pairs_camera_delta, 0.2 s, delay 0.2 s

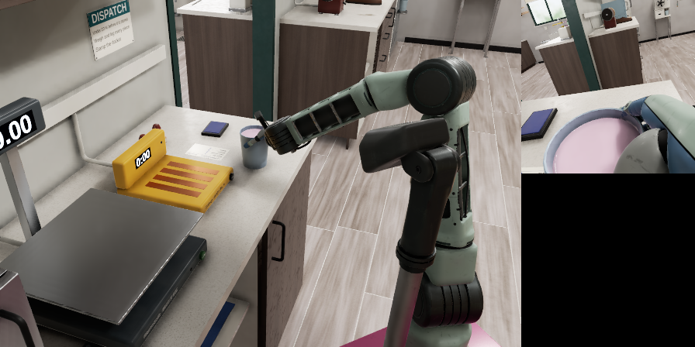R -16 -104 1436, -69 28 67, 53 -44 72, 81, tips 12 -5 105, 17 94 101, 3 88 105, -11 87 103, -24 88 85. Camera 753, 1 -85 -52

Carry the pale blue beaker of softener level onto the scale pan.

position x=+0 y=-28 z=-17 rotation rx=+1.4 ry=-1.0 rz=+1.5 grip=-12 thumb thumb_x=+2 thumb_y=+33 thumb_z=+1 index index_x=+0 index_y=-19 index_z=+6 middle middle_x=+0 middle_y=-12 middle_z=+1 ring ring_x=+0 ring_y=-3 ring_z=+0 little little_x=+0 little_y=+1 little_z=+0
